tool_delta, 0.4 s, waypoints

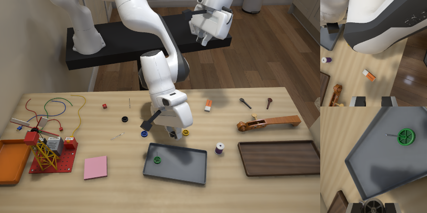R 47 649 447, 28 75 -60, -49 65 58, 25. L 147 462 723, -32 88 -34, -32 24 92, 18. Camera 738, 0 75 66, 100 1 0

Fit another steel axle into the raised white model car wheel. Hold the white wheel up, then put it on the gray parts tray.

R512498531483521417475 L500500500500500500500
